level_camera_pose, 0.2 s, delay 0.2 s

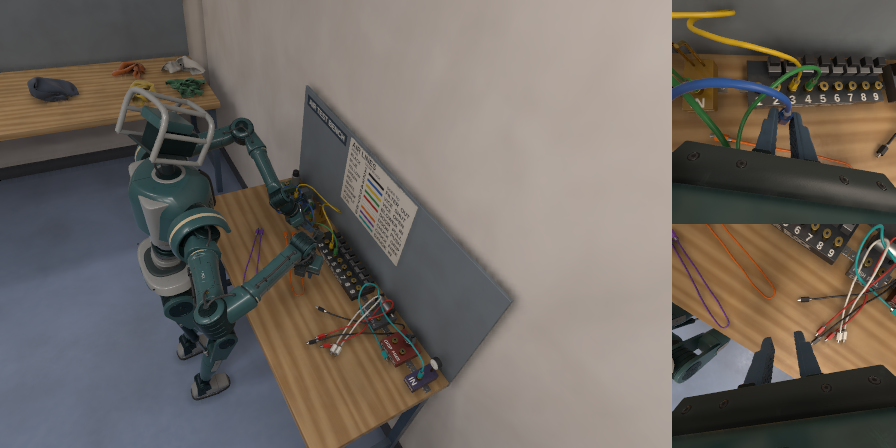R 32 1057 823, 8 96 28, 96 0 -27, 27. L 46 1189 1160, 61 79 12, 24 -4 -97, 16. Base. Camera 1344, 9 70 71, 99 -13 0
R508764456508596528596500473027 L512797540561579512524496403016 B500500500

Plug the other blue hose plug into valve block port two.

L526803547568572514520500402000
